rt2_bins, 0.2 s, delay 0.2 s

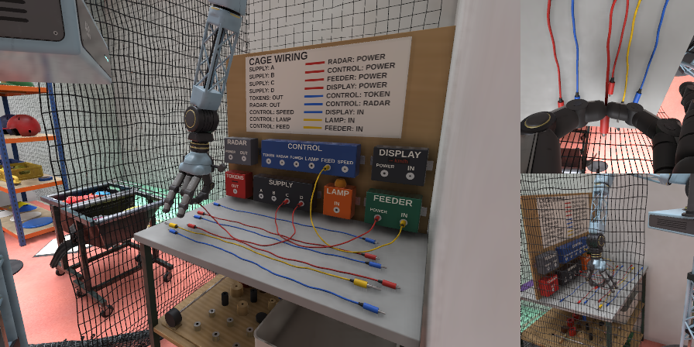R 373 426 91, -10 5 -99, -77 -64 5, 0, tips 0 -13 158, 30 106 171, 0 8 160, -30 103 172. Base. Camera 228 -478 390, 38 90 -22, 92 -39 0

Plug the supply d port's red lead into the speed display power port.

0 147 99 142 126 125 105 255 128 129 127 128 128 127 128 127 127 128 129 128 128 128 128
